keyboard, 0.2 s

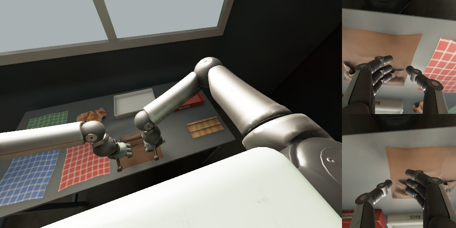R -93 654 248, -6 98 17, -95 0 -31, 30, tips 0 -25 145, 23 23 146, 0 23 147, -23 23 147. L -267 656 197, -6 98 18, -95 0 -31, 30, tips 0 25 145, 23 -23 147, 0 -23 147, -23 -22 147. Base. Head -18 54. Camera 1544, 0 81 59, 100 0 0

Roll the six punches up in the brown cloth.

R> a4 w3 k1 q3 l1 z11 thumb 0 -7 0 index 0 7 0 middle 0 6 0 ring 0 7 0 L> a1 s2 k1 x1
